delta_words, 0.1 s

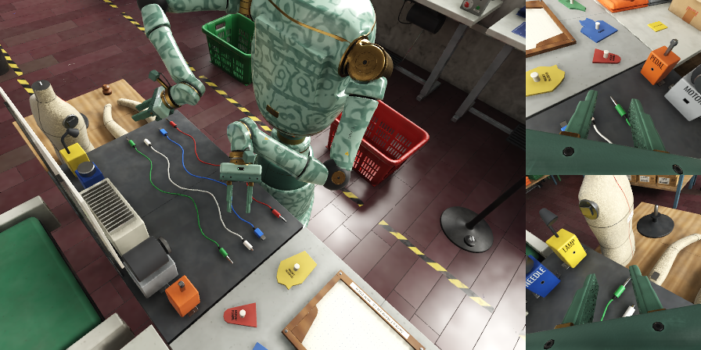R -339 767 829, -85 53 2, 2 0 100, 40. L 6 771 481, 0 54 -84, -100 2 1, 40. Base. Camera 922, 7 79 61, 100 -9 0

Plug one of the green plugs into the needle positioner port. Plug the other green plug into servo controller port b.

R left 1 down 1 near 1 tipaway 0 L left 2 down 1 near 1 tipaway 0 B515501500
